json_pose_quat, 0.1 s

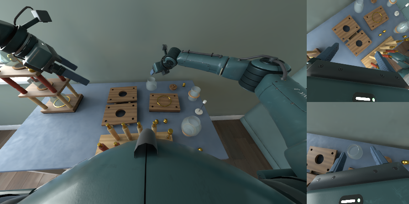R 673 -60 158, 61 26 -75, 40 -92 0, 74. L 429 246 320, 32 -38 -87, -76 -65 0, 110. Base. Head -3 50. Camera 106 -4 532, 64 -3 -77, -5 -100 0
{"right": {"position": [0.673, -0.060, 0.158], "rotation": [0.071, -0.915, -0.191, -0.349], "gripper": 0.074}, "left": {"position": [0.429, 0.246, 0.320], "rotation": [0.109, 0.876, -0.406, 0.234], "gripper": 0.110}, "base": [0.000, 0.000, 0.000], "head": [-0.051, 0.873]}

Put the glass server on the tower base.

{"right": {"position": [0.692, -0.028, 0.130], "rotation": [0.075, -0.917, -0.203, -0.335]}, "left": {"rotation": [0.110, 0.876, -0.407, 0.234]}}
